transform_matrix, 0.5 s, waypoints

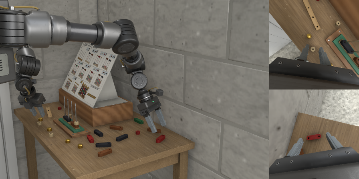R 586 -478 63, 2 -46 -89, -100 -5 1, 79. L 440 93 57, 45 13 -88, 26 -96 0, 34. Camera -582 -1118 589, 81 53 -26, 54 -84 -1
right matrix: 0.050 -0.999 0.020 0.586 -0.884 -0.054 -0.464 -0.478 0.465 0.005 -0.885 0.063; gripper: 0.079
left matrix: 0.852 0.264 0.452 0.440 0.233 -0.964 0.125 0.093 0.469 -0.002 -0.883 0.057; gripper: 0.034

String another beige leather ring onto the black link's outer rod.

right matrix: 0.028 -1.000 0.014 0.591 -0.882 -0.031 -0.469 -0.485 0.470 0.000 -0.883 0.057
left matrix: 0.852 0.265 0.452 0.440 0.233 -0.964 0.125 0.093 0.469 -0.001 -0.883 0.057
